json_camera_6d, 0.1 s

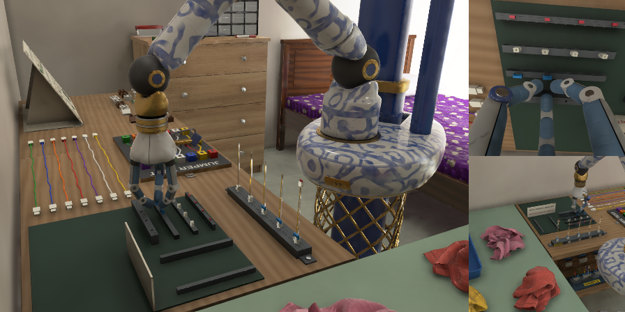R -158 89 851, -1 93 36, -1 36 -93, 13, tips 0 -15 147, 12 7 146, -13 7 147. Camera 430, 1 -93 -36
{"arm": {"position": [-0.158, 0.089, 0.851], "rotation": [1.000, 0.014, -0.005, -0.009, 0.357, -0.934], "gripper": 0.013, "thumb": [0.000, -0.015, 0.147], "index": [0.012, 0.007, 0.146], "middle": [-0.013, 0.007, 0.147]}}

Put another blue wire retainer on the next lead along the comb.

{"arm": {"position": [-0.158, 0.089, 0.851], "rotation": [1.000, 0.014, -0.005, -0.009, 0.357, -0.934], "gripper": 0.013, "thumb": [0.000, -0.015, 0.146], "index": [0.012, 0.008, 0.147], "middle": [-0.013, 0.007, 0.146]}}
